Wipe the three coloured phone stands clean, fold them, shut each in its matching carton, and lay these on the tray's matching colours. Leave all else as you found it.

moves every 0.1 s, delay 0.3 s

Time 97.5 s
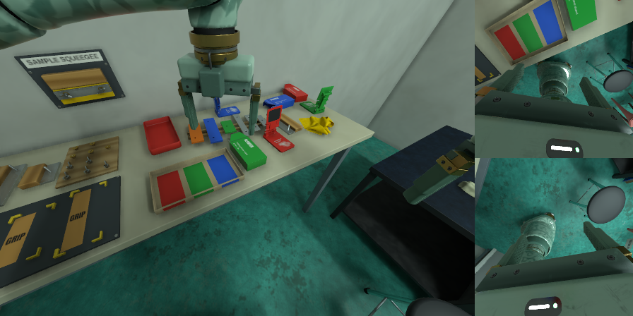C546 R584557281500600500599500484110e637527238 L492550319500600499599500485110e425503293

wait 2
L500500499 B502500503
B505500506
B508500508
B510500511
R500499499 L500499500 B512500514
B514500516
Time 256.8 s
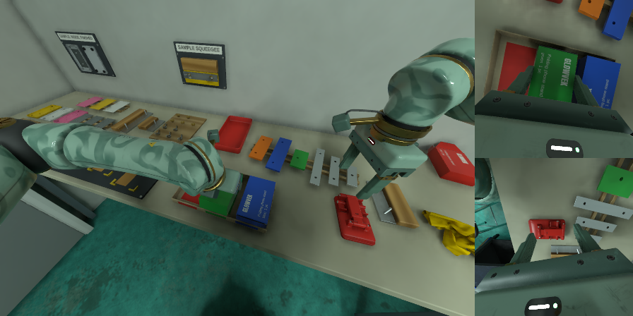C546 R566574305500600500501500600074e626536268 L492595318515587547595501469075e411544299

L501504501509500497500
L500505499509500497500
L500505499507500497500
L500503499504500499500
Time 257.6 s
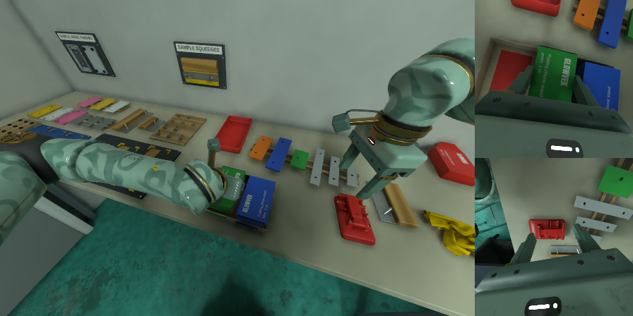C546 R566574305500600500501500600074e626536268 L494598321519577561595501469075e412550298

L500499499500500500510
L500499499500500500508
hold
hold
hold
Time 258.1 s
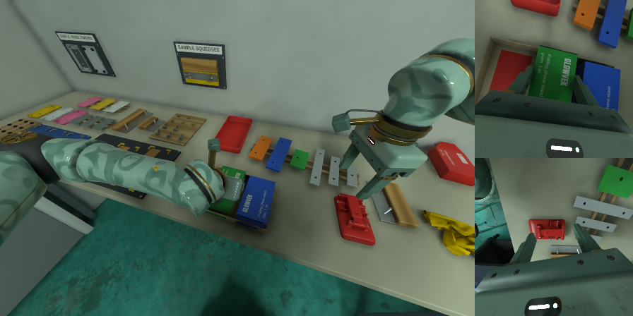C546 R566574305500600500501500600074e626536268 L494598321519577560595501469075e412550298

hold
L499485499
L500470499
L500457499
L500450500
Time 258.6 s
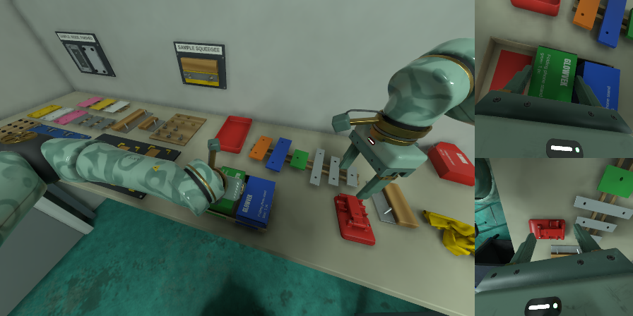C546 R566574305500600500501500600074e626536268 L494598320519578560595501469083e412550298

L500447500
L500449499
L500457499
L500467499500500499500e500481496
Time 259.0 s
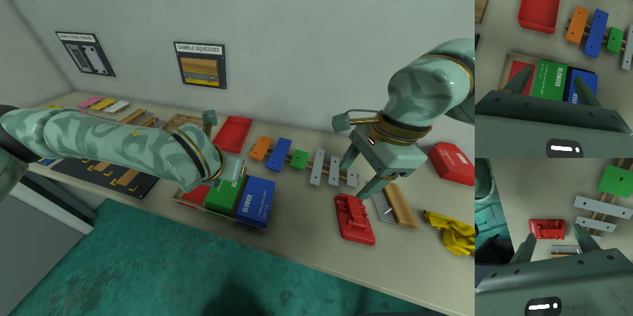C546 R566574305500600500501500600074e626536268 L494579321519577560595501469083e412538299

L500482500
L500494500
hold
hold
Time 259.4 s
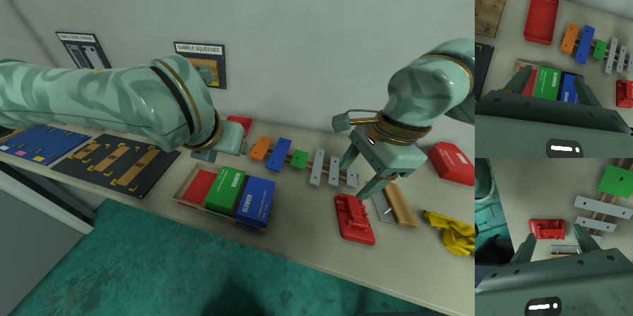C546 R566574305500600500501500600074e626536269 L494562320519577560595500469083e411525297

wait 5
B501499499
L500500500 B503497495
B507493490
B511489485
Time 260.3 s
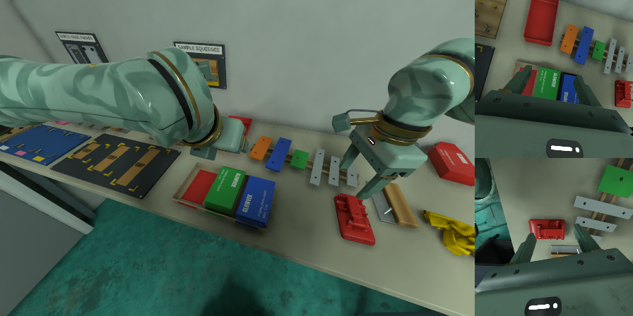C546 R566574305500600500501500600074e626536268 L494561320519577560595500469083e411524297

L501500500 B514486480
B516483476
B518481473
B520479470
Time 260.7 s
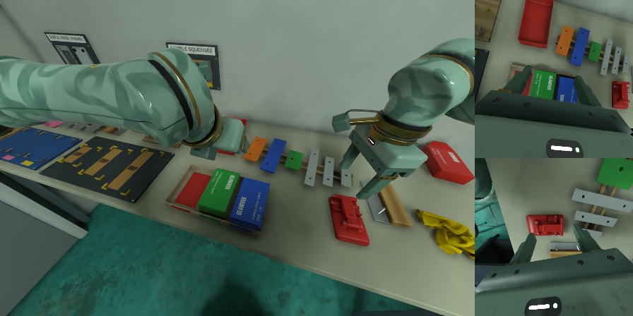C546 R566574305500600500501500600074e626536269 L494562321520577561595500469083e412524297

B522477468
B522476467
B522477467
B522478468
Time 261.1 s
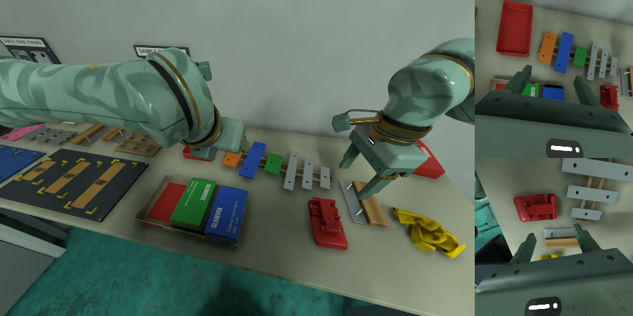C546 R566574305500600500501500600074e626536269 L494562321519577560595500469083e411524297

B520479470
B518481473
B516483477
B514486481
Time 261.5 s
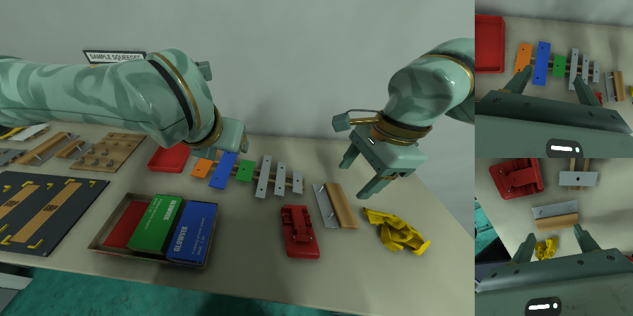C546 R566574305500600500501500600074e626536269 L494562321519577560595500469083e411524297

B510490485
B507493490
hold
hold
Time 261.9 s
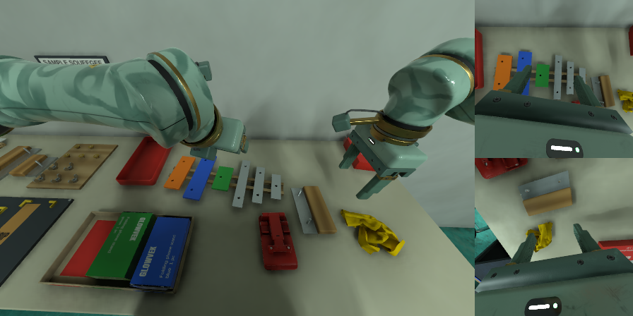C546 R566574305500600500501500600074e626536268 L494562321519577560595501469083e411524297

hold
hold
hold
hold
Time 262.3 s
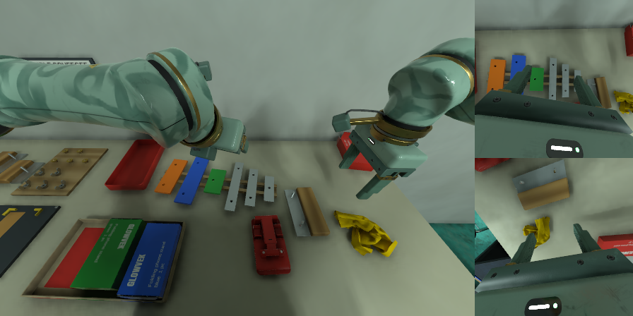C546 R566574305500600500501500600074e626536268 L494562321519577560595501469083e411524297

hold
R504501505500485502516 L507504494498514501505
R509502511499470504500 L514510488495529503500
R513503515499460505500 L517513485494538504500
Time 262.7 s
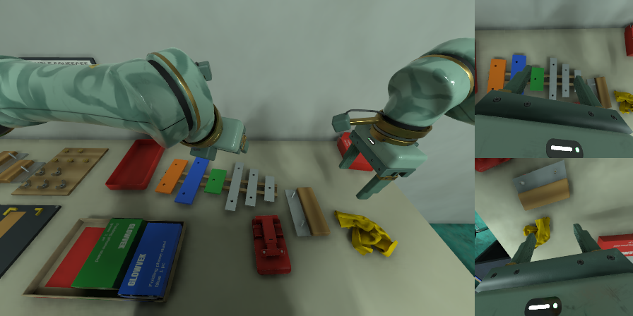C546 R566574305500600500501500600074e626536268 L494562321519577560595500469083e411524297

R515503517498454505500 L518514483494543505500
R516503517497450505500 L518514481495545506500e502534502
R516503517496450504500 L517514481497545506500
R518503517496450503500 L517514480498545507500
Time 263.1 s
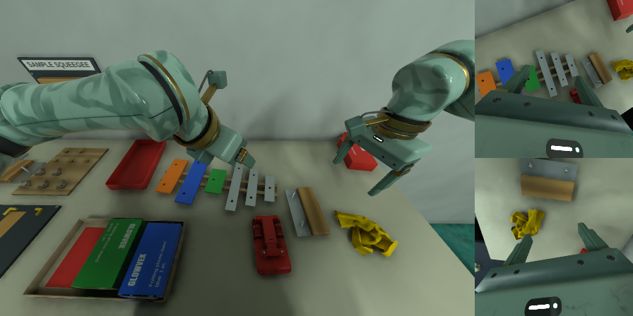C546 R570575310495600497456500590090e627536267 L500566315539582541573501431088e408534297

R518503516495450503500 L515514480499545508500
R519503516494450502500 L514514481500545508500
R519503517494450500500 L513515483501545508500e532511508
R519502518495450499500 L512514484502544507500e535509507
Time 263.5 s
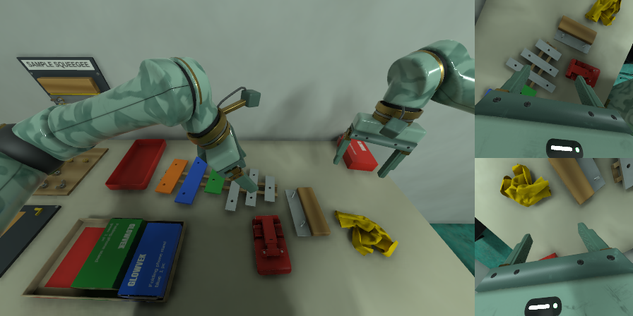C546 R577576318495599486406500535090e625533269 L507572307547588507513501401088e412546299

R520502518495450498500 L512514484504544507500e536504506
R520502519495449497500 L511515484505544506500e537502504
R520502520496449496500 L510515486506544506500e536503502
R520502520496450495500 L510516488507545504500
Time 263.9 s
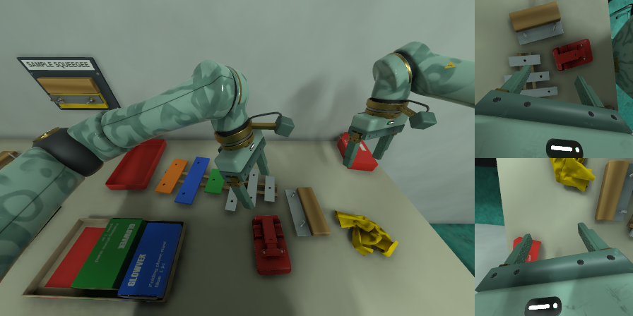C546 R585578326509597478407500462090e619526276 L513578300532593481448500414088e425550302

R520502521497450494500 L510517490507543503500
R519502523498450494500 L507519492506534502500
R517502523499450494500 L504520494505523501500
R516502523501450494500 L502513497503512500500
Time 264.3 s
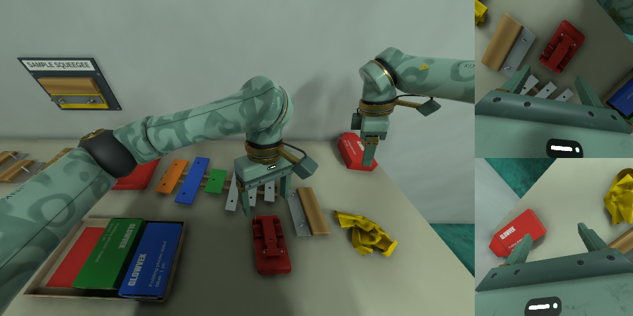C546 R594579335530594486459500409090e613521280 L517586294509596475406500466088e441552303

R515503523502450494500 L501504499
R515504523502451495500
R513505524503451496500
R511506523505450497500
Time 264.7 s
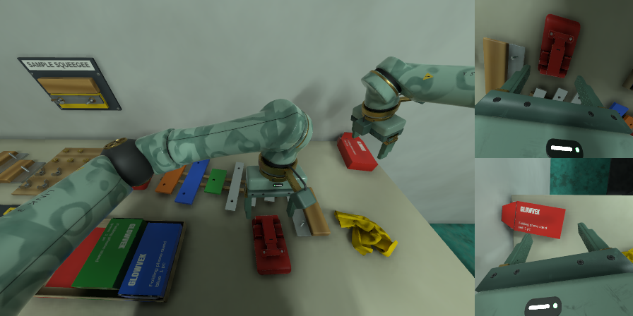C546 R601581346539591514533500406090e615520277 L519592292501598479400500496088e448556302

R510508520505452497500
R508513515505462498500
R505516510504474499500
R503511505502487500500
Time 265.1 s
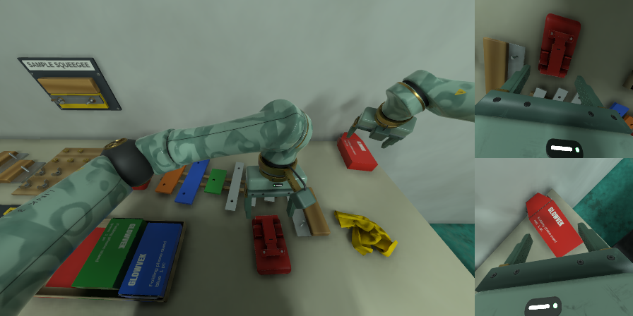C546 R607583356523587543588500453090e624525269 L519592293501598479400500495088e448556302

R501503502501496501500
hold
hold
R497506498 L500511498
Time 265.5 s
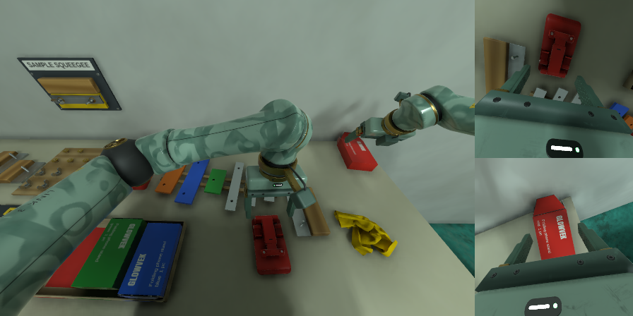C546 R609588360509585552599499485090e628531264 L519592293501598479400500495088e448556302

R494512497 L499522496500501500500e500522495
R496515498 L499524497
R498514499 L499520499500501500500
R500513499 L499518499
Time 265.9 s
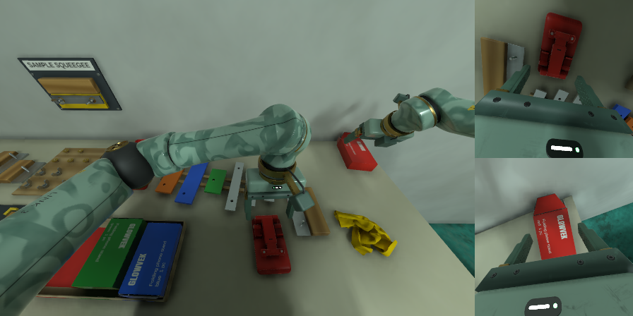C546 R608590360508585553599500485090e628531264 L519596292501598479400500495088e448558302

R500512499 L500516499
R500507499 L500510500
hold
R500500500
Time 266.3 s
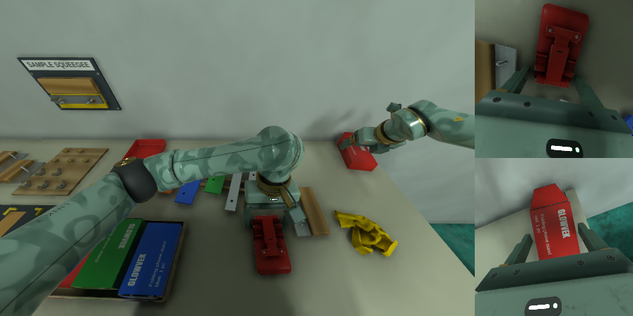C546 R608596360508585553599500484090e628533265 L519604292501598479400500497088e448566299

R499500500499500500483 L500503499500500500460
L500503499500500500460
R500499500 L500503499500500500460
L500503499500500500490
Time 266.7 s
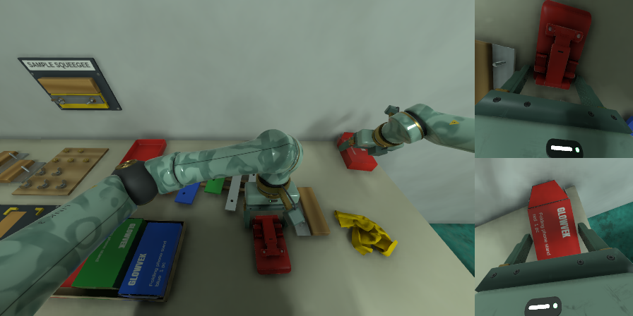C546 R608598360508585552599500484089e628534265 L519605292501598479400500496087e448568299

R500499500501500500495 L500503499500500500490
L500503499500500500490
hold
hold
hold
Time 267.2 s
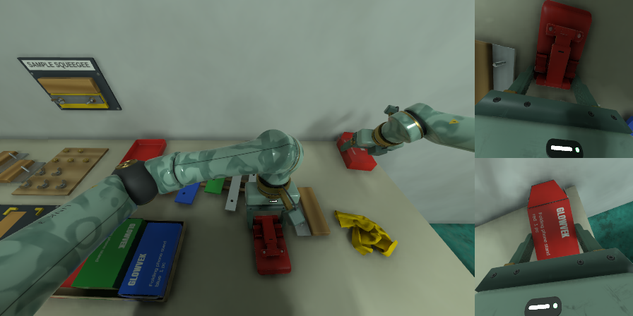C546 R607598360508585552599500484077e628534265 L519605292501598479400500496073e448568299

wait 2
R500482500500503503500 L498484501500499500500
R499465500499509508500 L495465504500496500500
R495458497499521518500 L486455512501487500500e484463511
R489462494498532527500 L475457522501477501500e472464509
R482467491496538531500e500490497 L466465531501472502500e463468506
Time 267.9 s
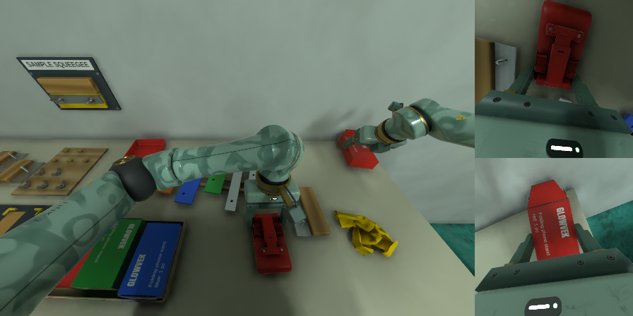C546 R607593359507585552598503481077e628533264 L518601292501598480400500495073e447566299

R475473488495539531500e500492498 L461473535501471502500
R469480484493539530500e500496499 L456477533501471502500
R466486481491539530500e501498498 L452478529501471502500
R464492480490539529500 L449479520501471503500
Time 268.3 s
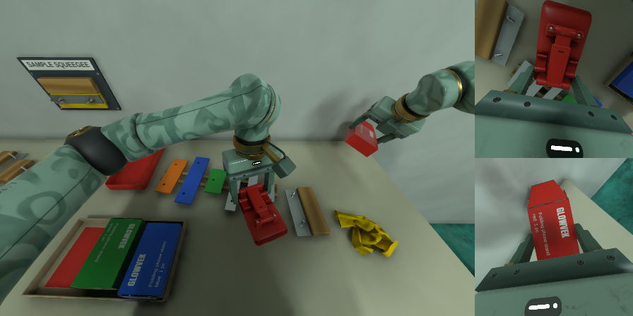C546 R602577356496588547569536438077e628529263 L507585303506598483408498461073e436550303

R463497480488540528500 L447478511501471503500
R463499479486540527500 L446477501500472503500
R463499479485540527500 L446478493500472503500
R463499479483540526500 L452481489500475502500
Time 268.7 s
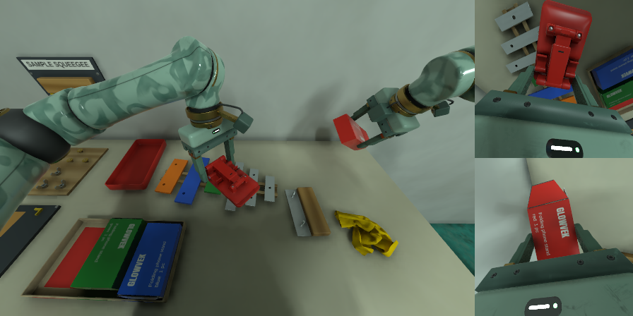C546 R587572348483590541504542409077e629528262 L485575314509599488433497425073e416540300

R463500479481540525500 L462484489499480502500
R463500480480540523500e498501504 L479491493499489501500
R464499480478540522500e498500504 L493497497499496501500
R464499479477539522500e497501505
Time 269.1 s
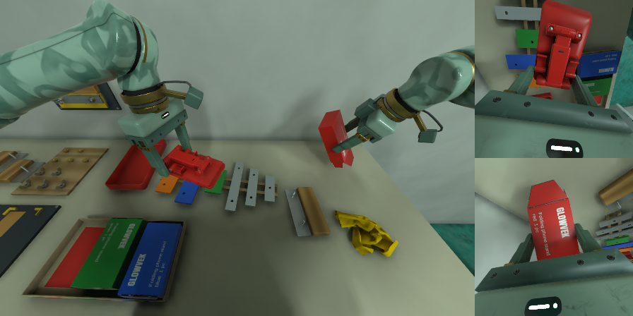C546 R571572339470590533440508421077e629530262 L464567312510599492468496405073e395530290

R463499479475539521500 L501499500
R463498479474539520500
R464498479472538518500
R464499479471537517500
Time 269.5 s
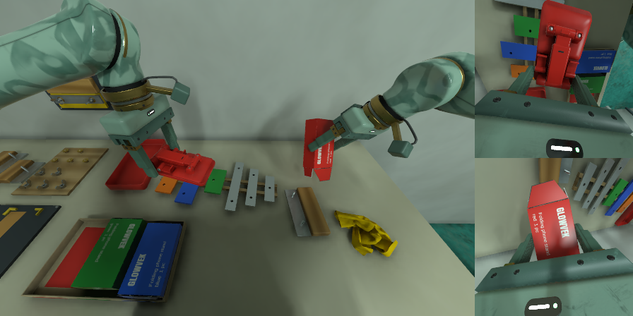C546 R555572330458587524411464473077e628530264 L460566311509599492475494403073e391528286

R464499479469537516500
R464498479468536515500
R464498479467536514500e494502510
R464498479466535513500
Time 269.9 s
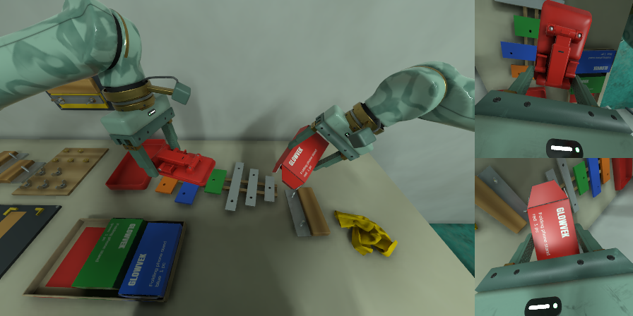C546 R539572321447583515427445541077e626532268 L460566311509599492474494403073e391528286

R465497479465533512500
R469497482468528510500
R475498485474522507500
R486499491485513504500
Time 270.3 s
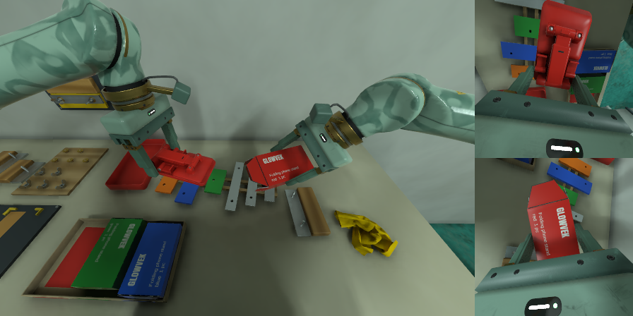C546 R524571312436577506473470592077e622534273 L460566311509599492474494404073e391528286

hold
hold
R501499500500500500500
L501500500
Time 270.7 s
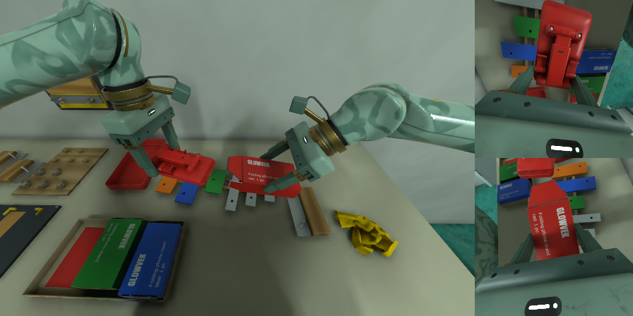C546 R515571307431572501501500600077e619536277 L460566311509599492474494404073e391528286

L509503501500502500500
R500500499 L518506503500504501500
L522506502500503501500
L520504502e517505512
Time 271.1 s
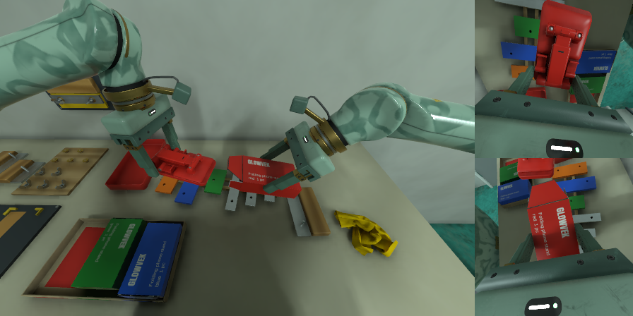C546 R515571307431572501501500600077e619536277 L461566311509599492474494404073e392528286

L513502507501497499500
L508501511502493499500
L505500502503487500500
L504499488503483500500
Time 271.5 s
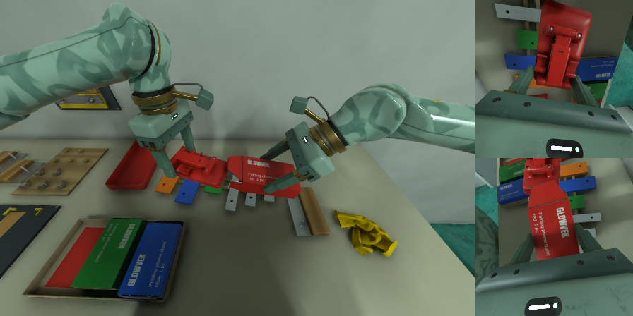C546 R515571307431572501501500600077e619536277 L469569312507599491471494404073e398529291

R500499499 L503499481503484499500
L503500481502489499500
L505501488501494500500
L508501495
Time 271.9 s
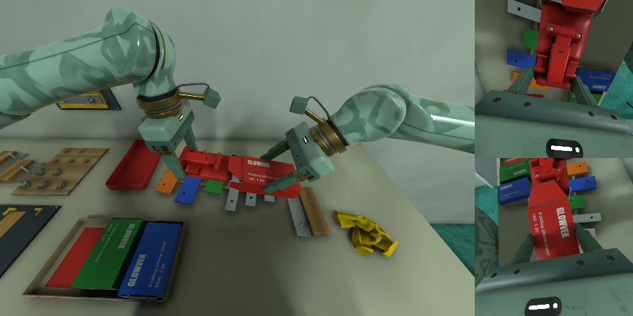C546 R515571307431572501501500600077e619536277 L471569313508600497488498401073e399528292

L511502498
L513503499
L516504499500500501500
L520504500500500502500
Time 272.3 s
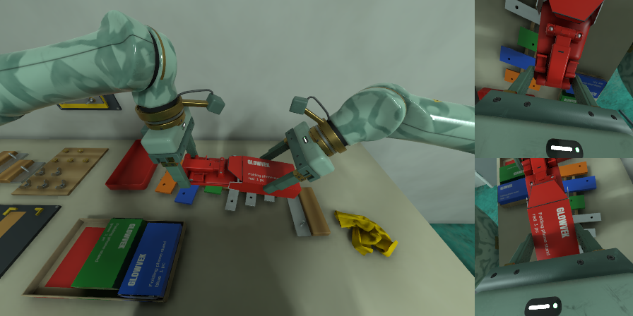C546 R515571307431572501501500600077e619536277 L474570307509600500499500400073e399527291

L523502500500500504500
L525501499500500505500
L525501499501500504500
L522501499
